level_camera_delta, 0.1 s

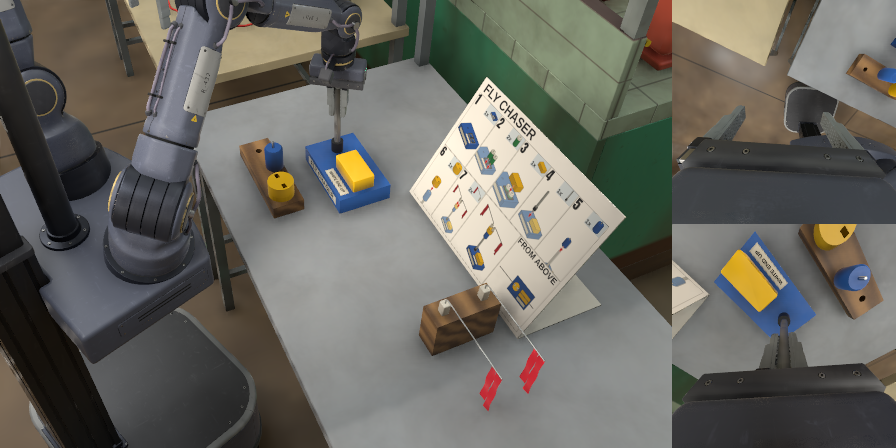R 10 953 1218, 0 100 0, -98 0 19, 13. L -395 816 1377, 0 100 0, 69 0 -72, 110. Base. Camera 1109, 1 73 68, 100 -1 0

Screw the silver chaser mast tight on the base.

R500499501501501500510 L500500500500500500500 B500500500
